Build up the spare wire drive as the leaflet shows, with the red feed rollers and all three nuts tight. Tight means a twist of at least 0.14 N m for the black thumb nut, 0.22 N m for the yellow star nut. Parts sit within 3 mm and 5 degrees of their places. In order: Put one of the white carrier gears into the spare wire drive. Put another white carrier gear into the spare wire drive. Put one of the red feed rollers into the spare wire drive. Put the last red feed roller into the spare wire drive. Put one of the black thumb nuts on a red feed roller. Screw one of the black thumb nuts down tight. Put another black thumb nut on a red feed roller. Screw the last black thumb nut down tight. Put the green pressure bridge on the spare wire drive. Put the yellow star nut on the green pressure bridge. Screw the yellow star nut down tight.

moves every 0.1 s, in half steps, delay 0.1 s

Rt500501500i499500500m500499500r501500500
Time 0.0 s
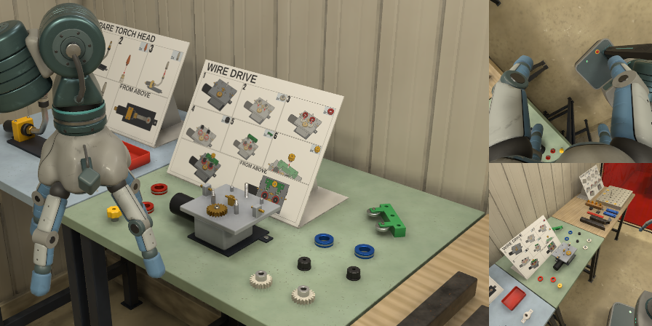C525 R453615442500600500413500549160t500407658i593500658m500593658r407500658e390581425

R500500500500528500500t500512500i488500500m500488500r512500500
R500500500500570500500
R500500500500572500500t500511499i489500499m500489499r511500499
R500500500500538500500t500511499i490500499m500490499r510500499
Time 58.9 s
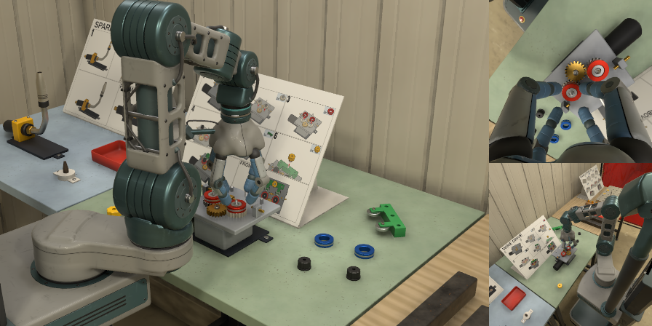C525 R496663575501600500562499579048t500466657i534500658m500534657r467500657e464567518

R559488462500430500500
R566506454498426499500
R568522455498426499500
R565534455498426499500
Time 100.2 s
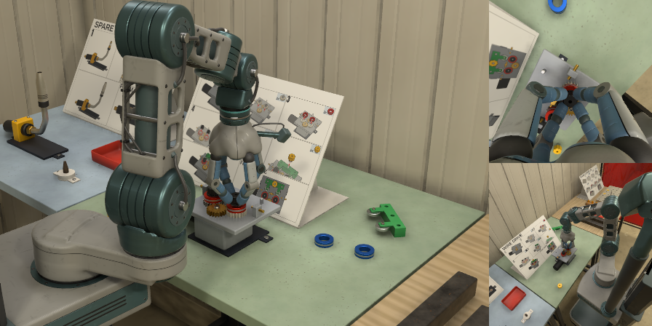C525 R494666576500600500418500442020t500480656i520500657m500519657r481500657e466568519

R500502500498516499500
R500502500498538499500
R499502502500568500500
R501502503500594500500
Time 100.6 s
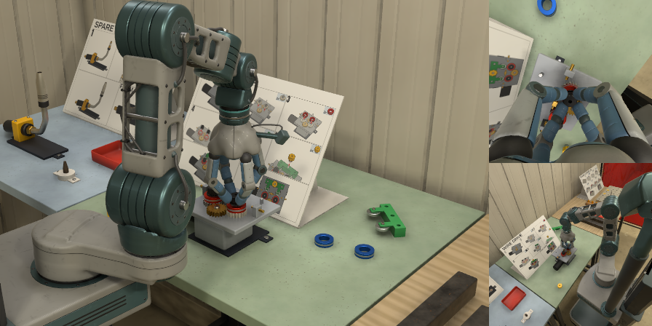C525 R494666576500600500409500458020t500480656i520500657m500519657r481500657e466568519

R501502503500608500500
R501502503500612500500t500512495i478499488m501479489r522499488e501504498
R501502503501612498500
R502502501501610498500
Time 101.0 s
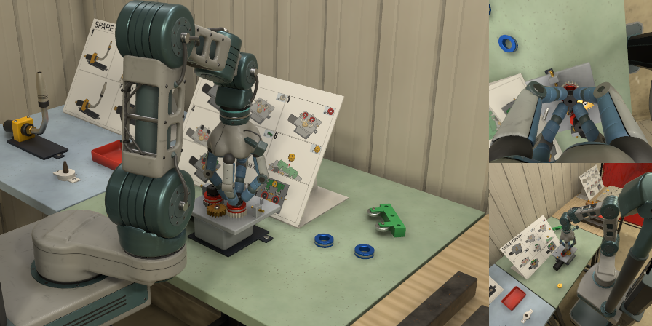C525 R494666577500600500406500534020t500479656i520500657m500519657r481500657e466568519

R502502501500610500500
R502502501502610501500
R502502501502610501500
R502502501500610500500
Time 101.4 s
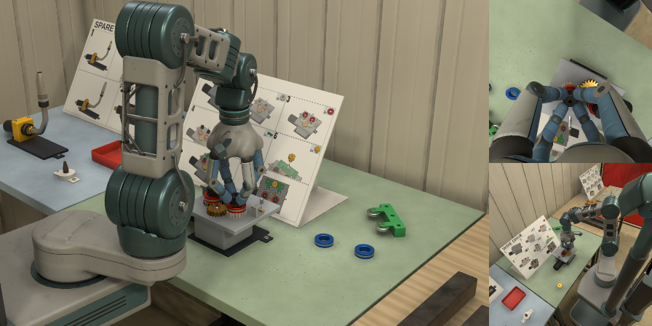C525 R494666577501600500459500591020t500479657i520500657m500519657r481500657e466568519

R502502501499610502500i478499488m501480489r522499488
R502502501500610500500i478499488m501480489r522499488
R502502501500610500500t500513494i478499488m501480489r522499488
R502502501500610500500i478499488m501480489r522499488
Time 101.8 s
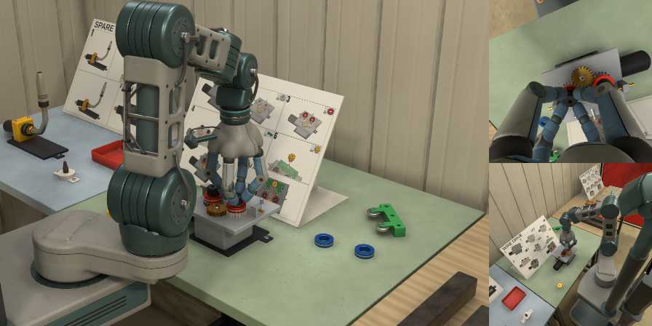C525 R494666577501600500537500593020t500479657i520500657m500518657r481500657e466568519

R502502501502610501500i478499488m501480489r522499488e502506496
R502502501502610501500i478499488m501480489r522499488
R501502498501610498500i478498488m501480489r522498488
R502502501500610500500i478498488m501480489r522498488
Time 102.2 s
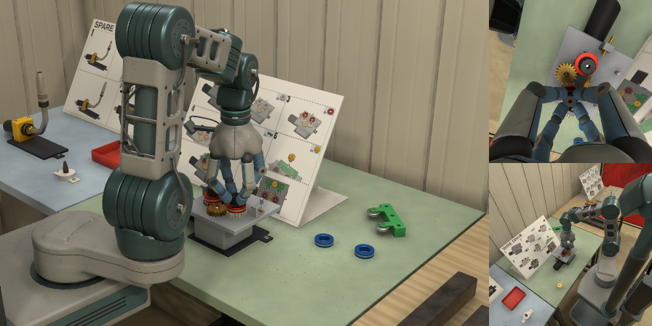C525 R495666577500600500593500538020t500479657i520500657m500518657r481500657e466569519

R500502500500610500500i478498488m501480489r522498488
R500502500502610501500i478498488m501480489r522498488
R500502500501610498500i478498488m501480489r522498488
R500502500501608498500i478498488m501480489r522498488
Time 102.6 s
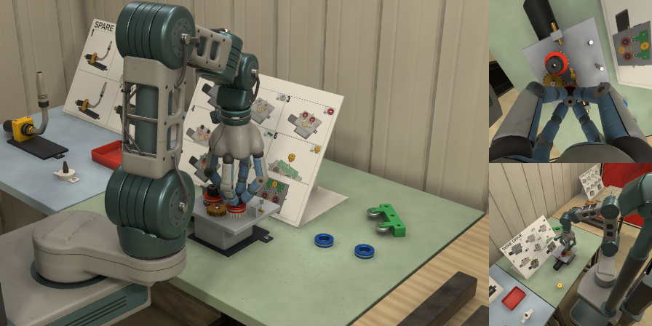C525 R494666576500600500587500450020t500479657i520500657m500519657r481500657e466568519

R500502500500608500500i478498488m501480489r522498488
R500502500500610500500i478498488m501480489r522498488
R500502500500610500500i478498488m501480489r522498488
R500502500500602500500i478498488m501480489r522498488
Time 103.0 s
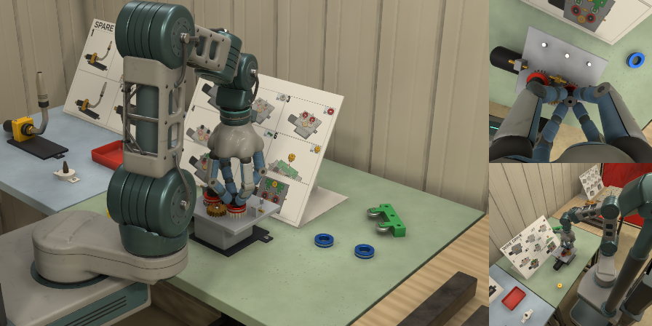C525 R494666576500600500534499406020t500479657i520500657m500519657r481500657e466568519

R500502500500566500500i478498488m501480489r522498488
Ri478498488m501480489r522498488
Ri478498488m501480489r522498488
Ri478498488m501480489r522498488
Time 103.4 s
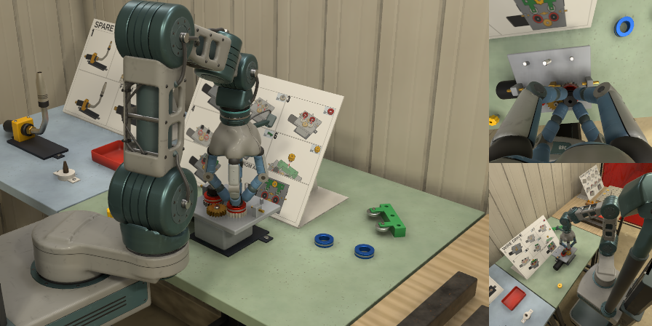C525 R494666576500600500496500400020t500479657i520500657m500519657r481500657e466568519

Ri478498488m501480489r522498488
Rt500506497i489499494m501490495r511499494
R500502500500498500500t500499500i499500500m500499500r499500500
R500502500500492500500t500498500i502500500m500502500r498500500
R500502500500484500500t500496500i504500500m500504500r496500500
R500504500500466500500
R500502500500442500500
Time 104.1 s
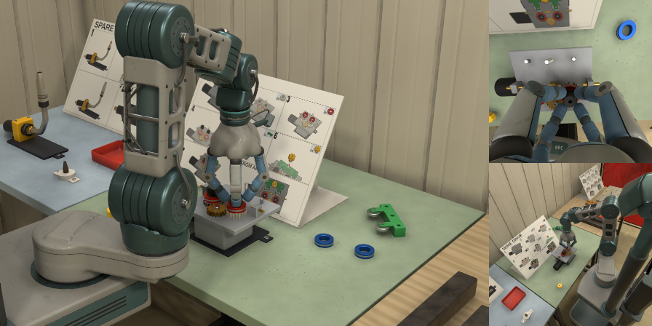C525 R494666576500600500504500400027t500476657i523500657m500522657r477500657e466568519

R500500500500420500500i502500500m500503500r498500500
R500498500500404500500i502500500m500503500r498500500
R500500500500396500500t500499500
R500500500500396500500t500499500
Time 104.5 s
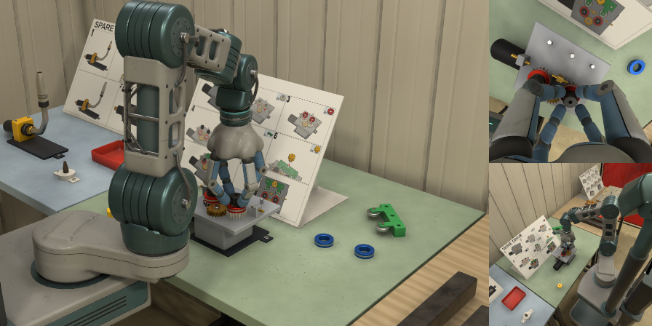C525 R494666576500600500560500420031t500475657i525500657m500525657r475500657e466568519

R500500500500396500500t500499500r499500500
R502500501500396500500t500500501
R502500501500394500500
R500500500500394500500
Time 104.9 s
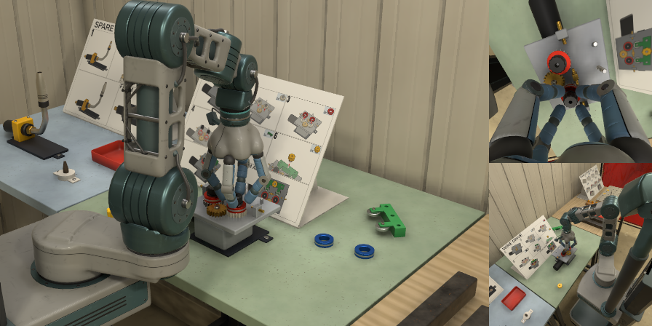C525 R494666576500600500599500485033t500474657i526500657m500526657r474500657e466568519

R500500500500396500500
R500500500498396499500
R500500500498396499500
R499500502500396500500
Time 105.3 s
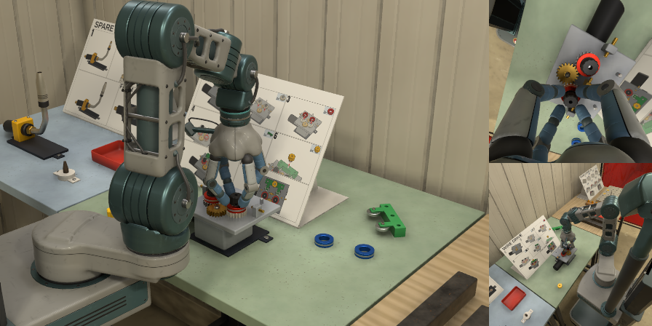C525 R494666576501600500582500558033t500474658i526500657m500526657r474500657e466568519

R499500502500396500500
R500500500500396500500
R500500500498394499500
R500500500498396499500
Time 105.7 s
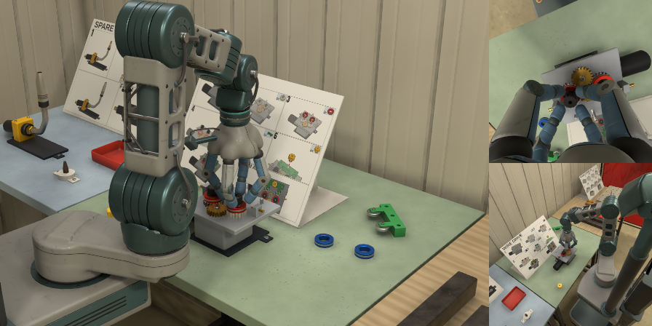C525 R494666576500600500509500600033t500474658i526500657m500526657r474500657e466568519

R500500500500396500500
R500500500500396500500
R500500500500396500500
R499500502498394499500
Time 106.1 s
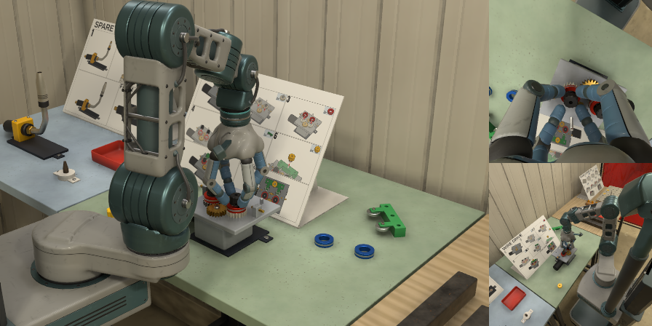C525 R494666576500600500445500584033t500474658i526500657m500526657r474500657e466568519

R500500500498394499500
R500500500500396500500
R500500500500396500500
R500498500500396500500
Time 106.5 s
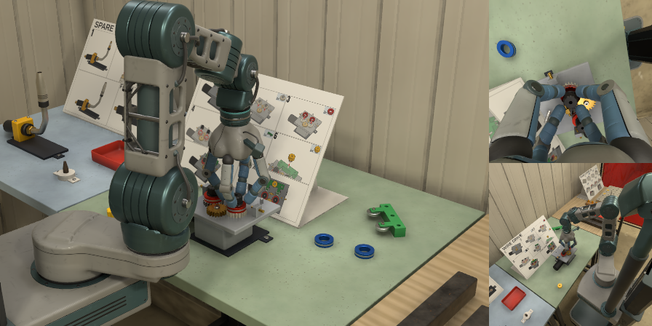C525 R494666577500600500402500522033t500474658i526500657m500526657r474500657e466568519

R500498500500418500500
R500500500500460500500
hold
hold
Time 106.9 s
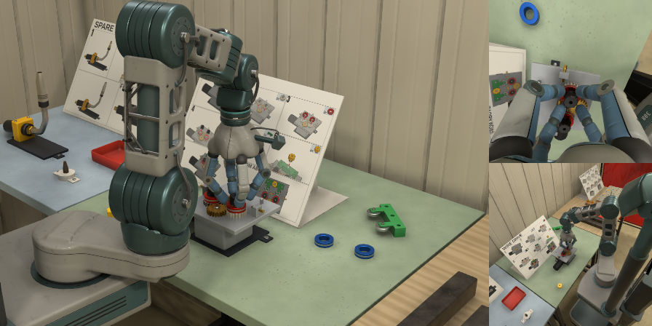C525 R494666577500600500403500475033t500474658i526500657m500526657r474500657e466568519

hold
Rt500505500i496500500m500496500r504500500
hold
Rt500505499m500496500r504500500
R500500500500504500500t500505500i496500500m500496500r504500500
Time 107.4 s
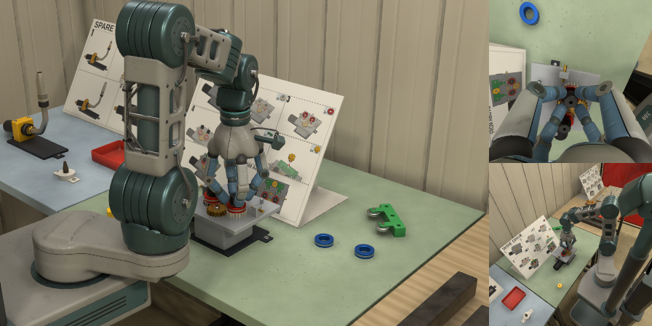C525 R494666577500600500403500475025t500478658i523500657m500523657r477500657e466568519

R500500500500518500500t500505500i496500500m500496500r504500500
R500500500500538500500t500499500m500496500r504500500
R500500500500568500500t500501499i499500500m500499500r501500500
R500500500500594500500t500507497i492500496m500491496r508500496
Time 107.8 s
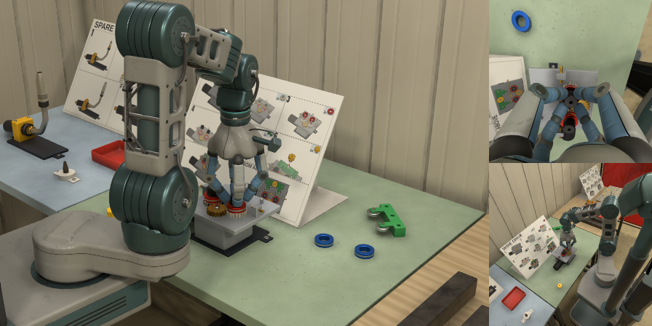C525 R494666577500600500400500495022t500480658i521500658m500521658r480500658e466568519

R500500500500608500500t500514494i484500491m500483491r516500491
R500500500500612500500t500517492i478500488m500477487r522500488
R500500500500610500500t500515492e502504496
R499500502500610500500r520500489
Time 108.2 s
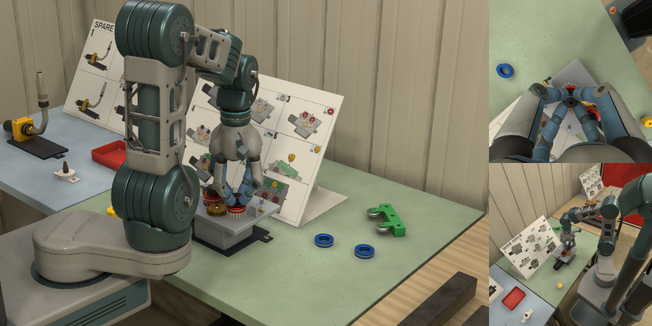C525 R494666576500600500426500567018t500482657i519500657m500519657r482500657e466568519

R500500500500612500500
R499500502500612500500
R499498502500610500500
R499500502500610500500
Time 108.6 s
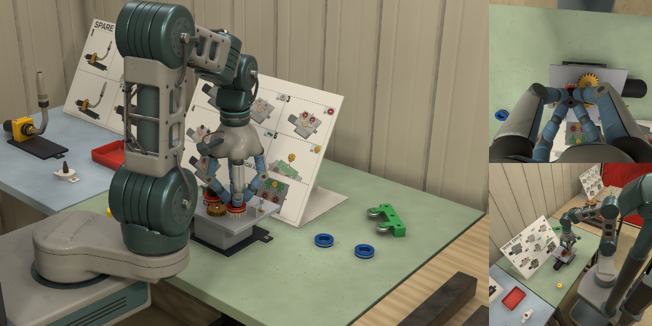C525 R494667576500600500498500600018t500482657i519500657m500519657r482500657e466568519

R501500503500610500500
R502500501503610499500
R502500501503612499500
R501500503500612500500
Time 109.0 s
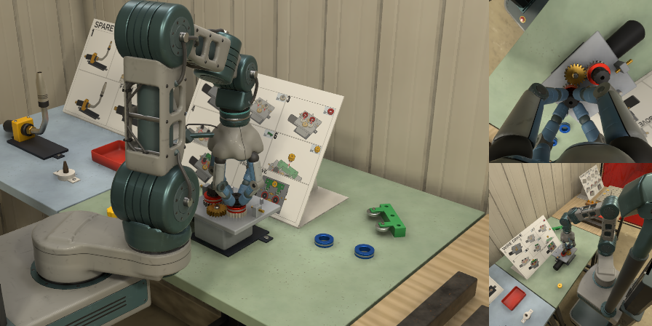C525 R494667576500600500571500571018t500482657i519500657m500519657r482500657e465568519

R501500503500610500500
R502500501500610500500e505502496
R502500501500612500500
R502500501503612499500
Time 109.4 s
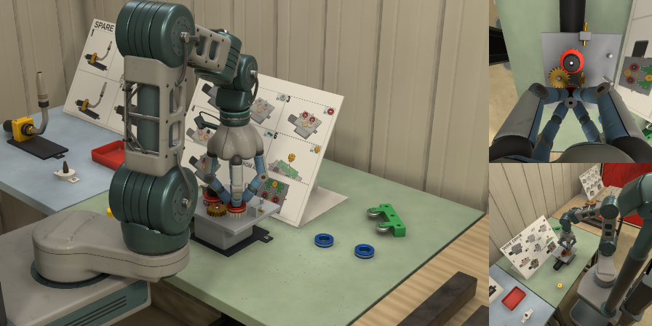C525 R494667576500600499600500497018t500482657i519500657m500519657r482500657e466568519

R502500501501612498500
R502500501501610498500
R502500501500610500500
R502500501502612501500
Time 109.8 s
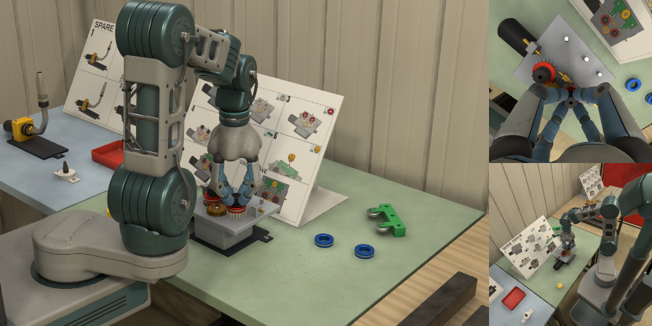C525 R494667577500600500567499426018t500482657i519500657m500519657r481500657e466568519

R502500501500612500500
R502500501500604500500
R500500500500566500500
R500500500501524498500
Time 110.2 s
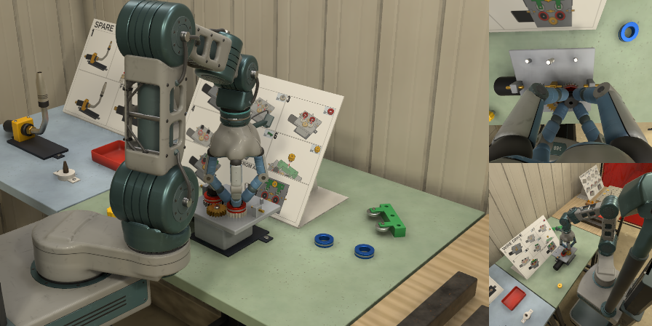C525 R494667577500600500494500400018t500482657i519500657m500519657r481500657e466568520

hold
hold
Rt500511495i484500492m500483491r515500492
R500500500500496500500t500504499i495500498m500494498r505500498
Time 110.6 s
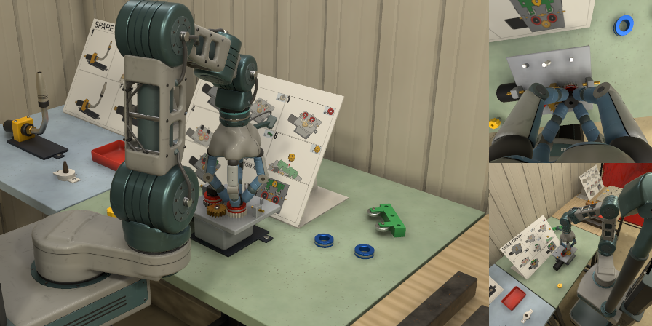C525 R494667577500600500493500400018t500482657i519500657m500519657r481500657e466568519

R500500500500490500500t500499500i501500500m500501500r499500500
R500500500500478500500t500497500i503500500m500503500r497500500
R500500500500454500500t500495500i504500500m500505500r495500500
R500500500500430500500t500496500
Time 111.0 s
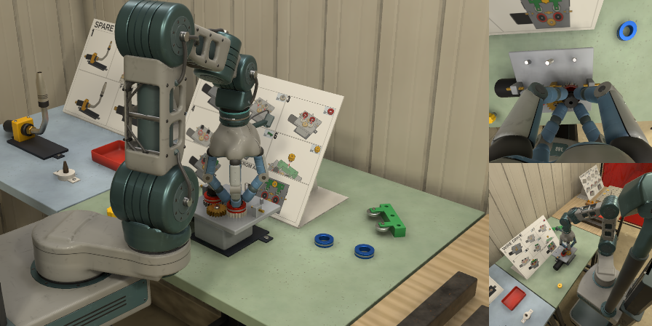C525 R494667577501600500505500400024t500480657i521500657m500522657r479500657e466568519

R501500498500408500500t500497500m500502500r498500500
R501500498500396500500t500498500i502500500m500501500r499500500
R500500500500390500500r499500500
R500500500498388499500t500499500
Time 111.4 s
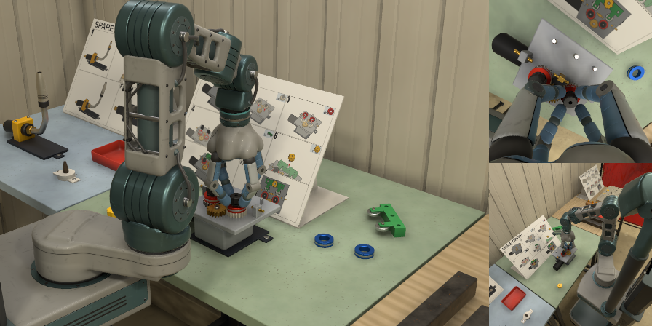C525 R494667577500600500567500426030t500476657i524500657m500525657r476500657e466568519

R500500500498388499500t500499500
R500500500500390500500r499500500
R500500500499390502500
R500500500499388502500
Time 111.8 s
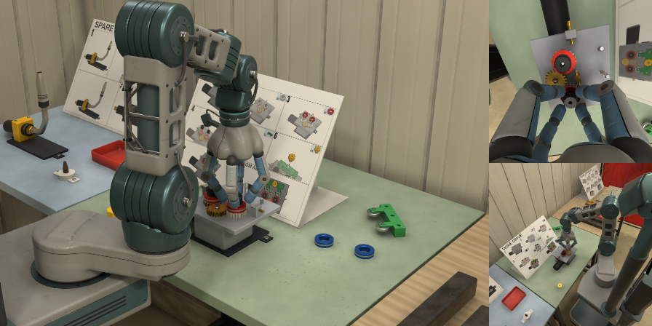C525 R494667576500600500600500508032t500474657i525500657m500525658r475500657e466568519

R501500503500388500500
R500500500500390500500
R500500500498390499500
R500500500498388499500
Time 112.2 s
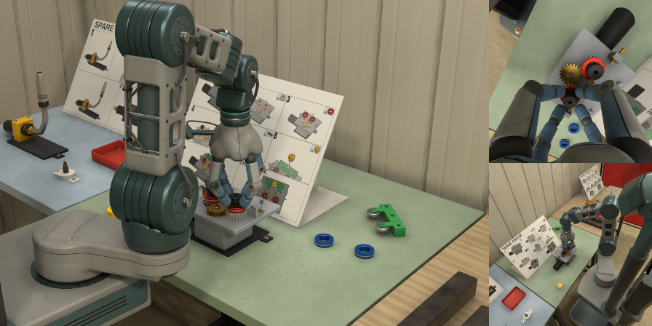C525 R494667577500600500570500572032t500474657i525500657m500525658r475500657e466568519

R500500500500388500500
R500500500500388500500
R500500500500388500500
R500500500500388500500
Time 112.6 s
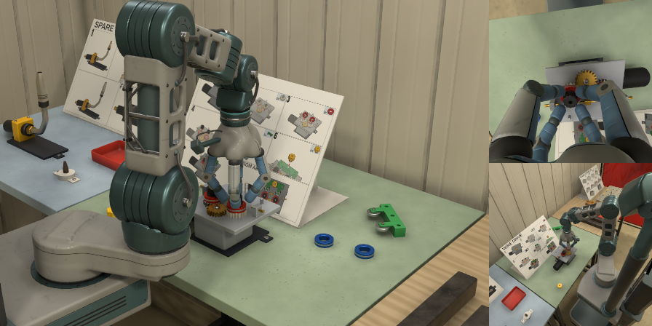C525 R494667577500600500495500600032t500474657i525500657m500525658r475500657e466568519

R500500500500390500500
R500500500500390500500
R500500500498388499500
R500500500500388500500
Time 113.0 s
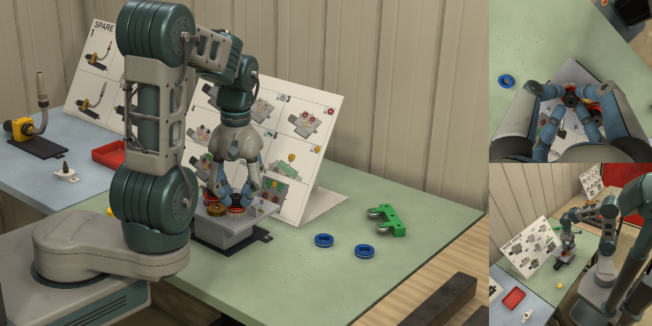C525 R494667577500600500424500565032t500474657i525500657m500525658r475500657e466568520

R500500500500390500500
R500500500501398498500
R499498502501434498500
R500498500500474500500
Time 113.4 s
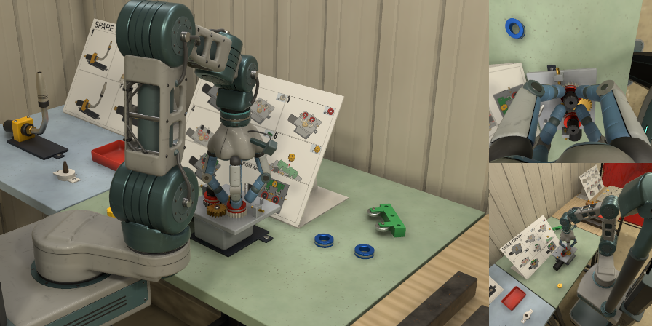C525 R494667577500600500400500492032t500474657i525500657m500525658r475500657e466568519

R500500500
hold
hold
Rt500505500i496500500m500495500r504500500
hold
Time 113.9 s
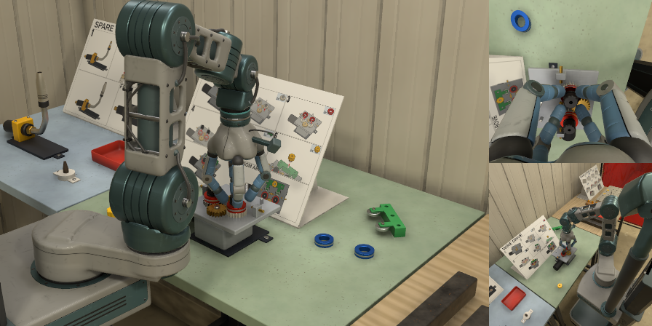C525 R494667577500600500401500490032t500474657i525500657m500525658r475500657e466568520

R500500500500502500500t500505500i496500500m500495500r504500500
R500500500500506500500t500505500i496500500m500495500r504500500
R500500500500518500500t500505500i496500500m500497500r504500500
R500500500500536500500t500500499i501500500m500500499r504500500
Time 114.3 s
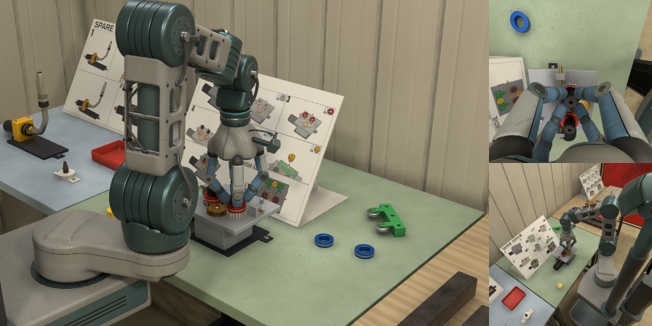C525 R494667577500600500400500492022t500480658i521500657m500521658r479500657e466568520

R500500500500566500500t500502499i499500500m500497499r501500500
R500500500500594500500t500508497i490500496m500488495r508500496e502506496
R501500498500606500500t500514494i481500491m500480491r516500492
R499500497500608500500t500517491i476500486m500476486r521500488
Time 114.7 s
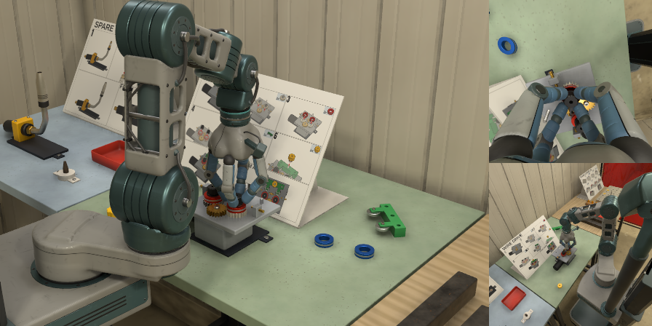C525 R494667577500600500407500536020t500481658i521500658m500520658r481500657e466568519

R500500500500608500500i478500487
R500500500500606500500m500476487
R498500499500606500500t500515492i478500488
R498500499500608500500
